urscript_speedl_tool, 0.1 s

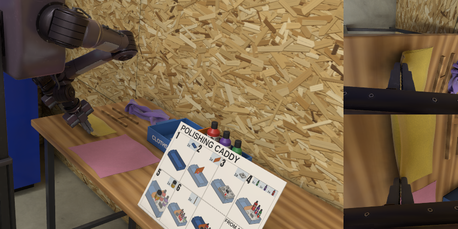R -270 814 1692, 42 85 32, 68 -52 51, 2. L -397 814 1861, 42 85 31, 68 -53 51, 2. Base. Camera 846, 3 39 92, 100 -8 0

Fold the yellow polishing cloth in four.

speedl(in_tool([0.003, -0.046, -0.007, 0.00, 0.00, 0.00]), a=5) # right
rq_move(255) # right
speedl(in_tool([0.006, -0.041, -0.008, 0.00, 0.00, 0.00]), a=5) # left
rq_move(255) # left
set_base([0.000, 0.000, 0.00])
